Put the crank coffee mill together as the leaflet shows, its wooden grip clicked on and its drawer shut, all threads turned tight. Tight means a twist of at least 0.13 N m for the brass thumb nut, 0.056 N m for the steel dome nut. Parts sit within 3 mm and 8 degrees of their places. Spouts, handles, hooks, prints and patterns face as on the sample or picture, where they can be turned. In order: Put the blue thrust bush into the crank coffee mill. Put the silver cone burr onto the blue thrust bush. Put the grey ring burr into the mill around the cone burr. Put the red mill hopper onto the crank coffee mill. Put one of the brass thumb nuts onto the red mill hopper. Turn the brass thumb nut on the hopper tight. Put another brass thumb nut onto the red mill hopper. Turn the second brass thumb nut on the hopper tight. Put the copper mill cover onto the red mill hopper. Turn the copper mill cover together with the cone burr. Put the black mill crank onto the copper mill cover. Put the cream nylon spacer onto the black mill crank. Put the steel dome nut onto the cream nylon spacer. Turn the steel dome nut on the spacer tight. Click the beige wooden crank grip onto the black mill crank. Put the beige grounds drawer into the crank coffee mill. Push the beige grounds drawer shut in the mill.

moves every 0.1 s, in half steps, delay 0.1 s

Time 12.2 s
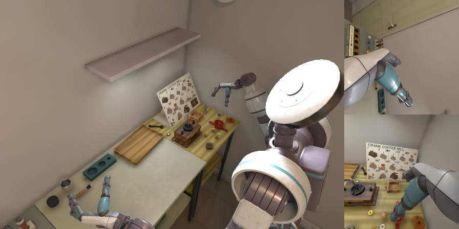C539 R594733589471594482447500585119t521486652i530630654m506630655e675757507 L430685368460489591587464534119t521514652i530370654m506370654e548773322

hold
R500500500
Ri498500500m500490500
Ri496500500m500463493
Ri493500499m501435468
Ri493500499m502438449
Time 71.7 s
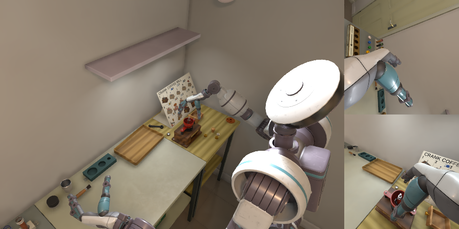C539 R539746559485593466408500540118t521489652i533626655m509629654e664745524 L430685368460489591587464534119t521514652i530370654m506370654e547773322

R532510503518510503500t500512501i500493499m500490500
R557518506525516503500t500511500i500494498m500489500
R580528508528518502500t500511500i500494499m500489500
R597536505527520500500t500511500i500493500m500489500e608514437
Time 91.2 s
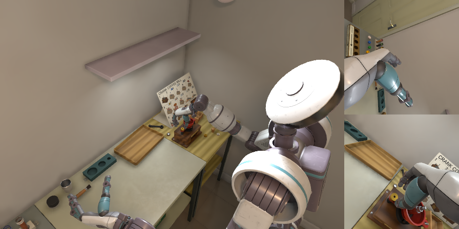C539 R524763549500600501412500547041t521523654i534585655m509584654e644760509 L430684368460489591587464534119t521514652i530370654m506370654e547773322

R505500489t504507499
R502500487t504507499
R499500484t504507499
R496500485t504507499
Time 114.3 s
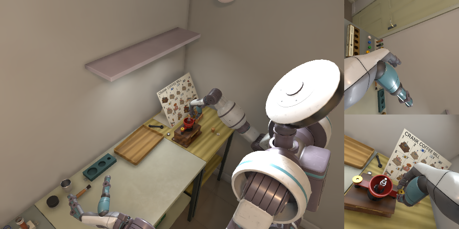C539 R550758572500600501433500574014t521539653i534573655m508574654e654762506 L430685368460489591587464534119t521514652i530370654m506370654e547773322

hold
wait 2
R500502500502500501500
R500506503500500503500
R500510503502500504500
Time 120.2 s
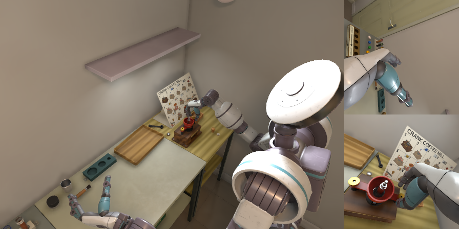C539 R545763573501600500432500574041t521523654i534585655m509585654e650762506 L430684368460489591587464534119t521514652i530370654m506370654e547773322

R478500514t503509499
R487500522t501508499
R500502527t499506499
R511500530t497504499
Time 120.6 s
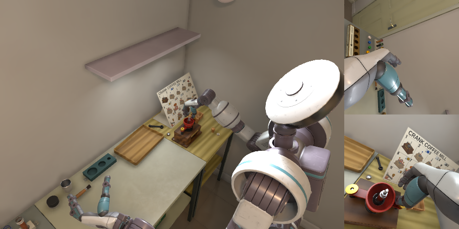C539 R541763577501600500433500574032t527532653i534585655m509585654e647761508 L430685368460489591587464534119t521514652i530370654m506370654e547773322

R522500528t495503500
R530500524t492499500
R535502513t491495501
R533502501t492491501
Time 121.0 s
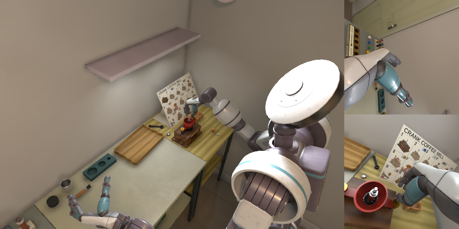C539 R546763581501600500433500574025t522540652i534585655m509585654e650760509 L430685368460489591587464534119t521514652i530370654m506370654e547773322

R524502487t495490501
R513500478t498491501
R500498473t501496501
R488500472t503499501
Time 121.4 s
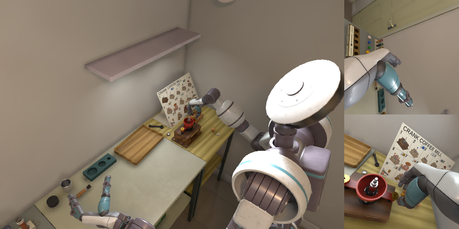C539 R549763578500600500433500574034t517530653i534585655m509585654e654761507 L430685368460489591587464534119t521514652i530370654m506370654e547773322

R479502475t505501500
R471502479t507503500
R466500489t508506499
R468500500t507510499
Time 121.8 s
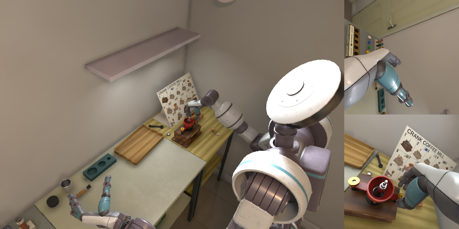C539 R545763573500600500432500574040t521524654i534585655m509585654e651762506 L431684368460489591587464534119t521514652i530370654m506370654e547773322

R478500514t504510499
R487502522t501509499
R500500527t499506499
R512500528t498503499
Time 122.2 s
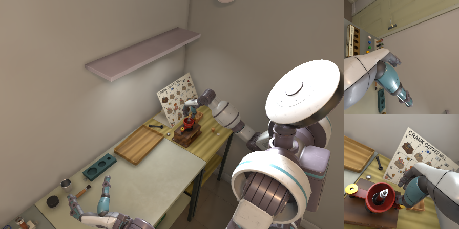C539 R541763577501600500433501574029t527535653i534585655m509585654e647761508 L430685368460489591587464534119t521514652i530370654m506370654e547773322

R522500528t496500500
R528500522t494497501
R532502513t492493501
R532502500t493490502
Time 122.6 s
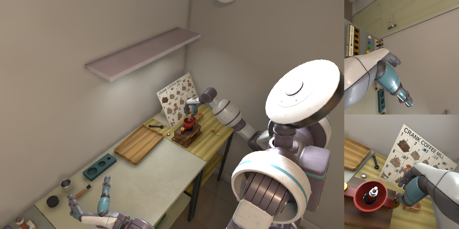C539 R546763581501600500433500574025t523540652i534585655m509585654e650760509 L430685368460489591587464534119t521514652i530370654m506370654e548773322

R524502487t495489501
R513500478t498490501
R500498473t500493501
R489500470
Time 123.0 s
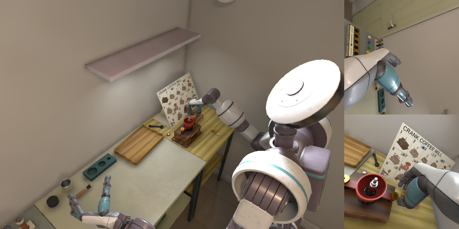C539 R549763578500600500433500574036t517528653i534585655m509585654e654761507 L430685368460489591587464534119t521514652i530370654m506370654e547773322

R488500479t503499501
R493502490t505502500
Rt506504500
Rt506506500
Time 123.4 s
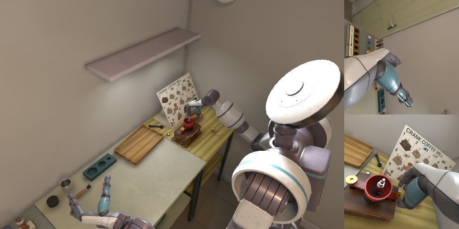C539 R548763575501600500432500574040t518525654i534585655m509585654e653762506 L430684368460489591587464534119t521514652i530370654m506370654e547773322

Rt505507499
R494500498t504508499
R490500497t504509499
R486500495t504510499
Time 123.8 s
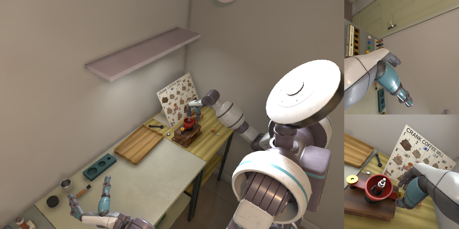C539 R548763575501600500432500574040t521525654i534585655m509585654e653762506 L431684368460489591587464534119t521514652i530370654m506370654e547773322

R486500495t504512498
R485500497t502513498
R486500502t501513498
R487500505t499511498
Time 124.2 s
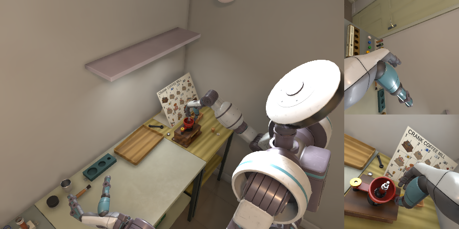C539 R545763573501600500432500574035t525530654i534585655m509585654e652762506 L430685368460489591587464534119t521514652i530370654m506370654e547773322

R488500506t497509498
R489500509t496506498
R490500510t495503499
R494500513t494501500
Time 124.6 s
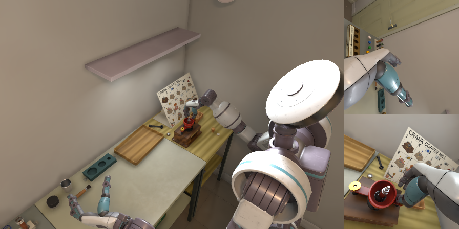C539 R542763574500600500433500574026t525538652i534585655m509585654e649762507 L430685368460489591587464534119t521514652i530370654m506370654e547773322

R495500511t494498500
R498500513t494497501
R501500516t494496500
R504500515t494495501
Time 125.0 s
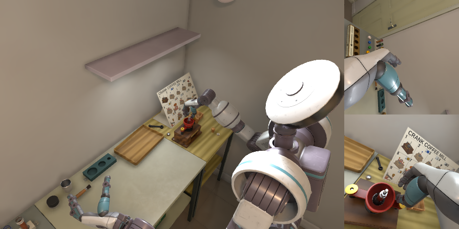C539 R541763576500600500433500574027t524538652i534585655m509585654e647761508 L430685368460489591587464534119t521514652i530370654m506370654e548773322

R506500516t493494501
R507500515t493492501
R511500513t493491501
R514502512t493490501
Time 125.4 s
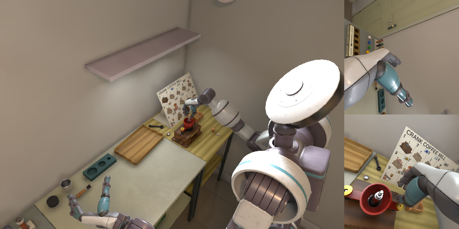C539 R542763579500600500433500574027t522538652i534585655m509585654e647760509 L430685368460489591587464534119t521514652i530370654m506370654e548773322

R515502510t493488501
R516502509t493487501
R515502506t495485501
R517502504t497484502
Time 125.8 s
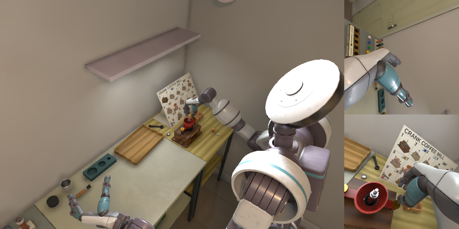C539 R544763581500600500433500574029t516536652i534585655m509585654e649760509 L430685368460489591587464534119t521514652i530370654m506370654e548773322

R514502500t500485502
R514502498t503487502
R512502496t505492501
R512500494t506495501
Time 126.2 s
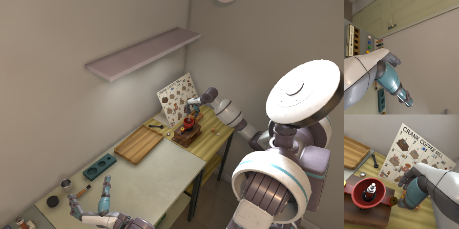C539 R547763581501600500432500574042t515523654i534585655m509585654e652760509 L430685368460489591587464534119t521514652i530370654m506370654e547773322

R510500493t507500501
R509500491t506503501
R506500492t505506500
R503500490t504506500
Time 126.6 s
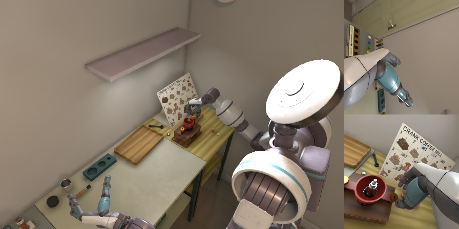C539 R549763580500600500432500574041t520524654i534585655m509585654e654760508 L430684368460489591587464534119t521514652i530370654m506370654e547773322

R501500488t504506499
R500500486t505506499
R496500485t505506499
R492500487t506505500
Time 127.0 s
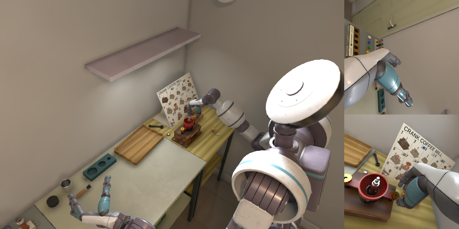C539 R550763577501600500432500574036t519529653i534585655m509585654e654761507 L430684368460489591587465534119t521514652i530370654m506370654e547773322

R489498487
R488498486t508505500
R486500485t509505499
R482500487t510507499
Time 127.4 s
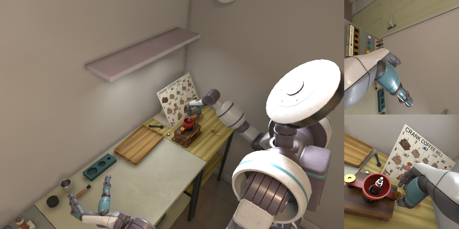C539 R549763576501600500432500574037t517528654i534585655m509585654e654761506 L431684368460489591587465534119t521514652i530370654m506370654e547773322

R481500489t511508499
R480500491t512510499
R482502494t508513498
R484502501t503512498
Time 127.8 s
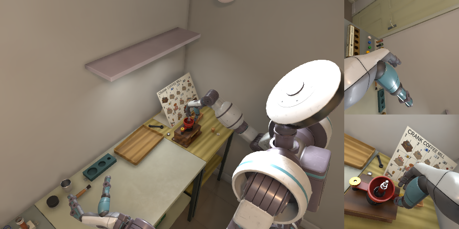C539 R546763573501600500432500574035t528530654i534585655m509585654e652762506 L430685368460489591587464534119t521514652i530370654m506370654e548773322

R489502505t499507499
R489500505t496503499
R489500505t495500500
R491498506t494498500
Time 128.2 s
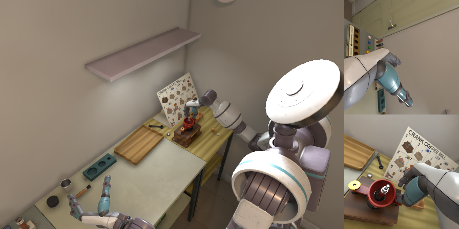C539 R543763574501600500433500574026t528538652i534585655m509585654e650762506 L430685368460489591587464534119t521514652i530370654m506370654e547773322

R493500510t494496501
R495500511t494496501
R496502512t494497500
R501502513t493498500
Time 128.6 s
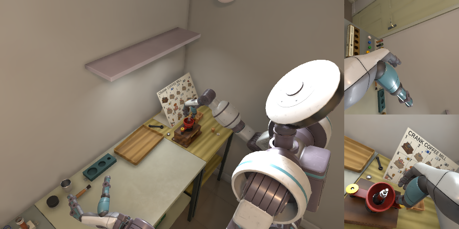C539 R541763576501600500433500574031t525533653i534585655m509585654e648761507 L430685368460489591587464534119t521514652i530370654m506370654e547773322

R504502515t492499500
R507502517t491499500
R509502519t490500499
R513502519t488501499
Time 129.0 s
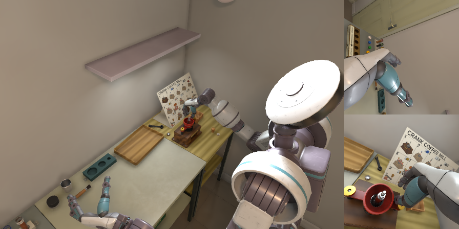C539 R541763577500600500433500574033t528532654i534585655m509585654e647760508 L430685367460489591587464534119t521514652i530370654m506370654e548773322

R516502519t486499499
R500502500t483500499
Rt480500498
Rt481500498
